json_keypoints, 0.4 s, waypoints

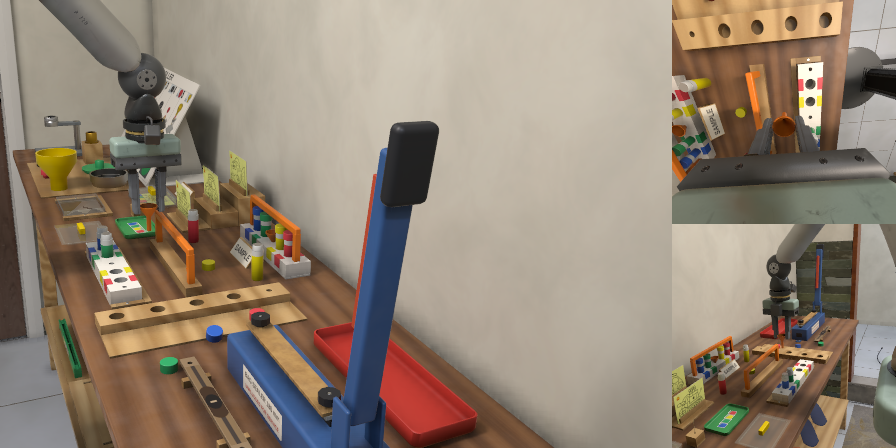R 461 -62 149, 0 -1 -100, -100 0 0, 31. Base. Camera 191 -1245 537, 45 83 -33, 88 -47 5
{"arm": {"points": [460.3, -61.3, 269.3, 486.2, -61.9, 149.4, 435.2, -62.0, 149.2]}, "base": [0.0, 0.0, 0.000]}

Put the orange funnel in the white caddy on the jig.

{"arm": {"points": [404.3, -17.4, 223.1, 427.2, -17.7, 103.1, 381.0, -17.8, 103.1]}}
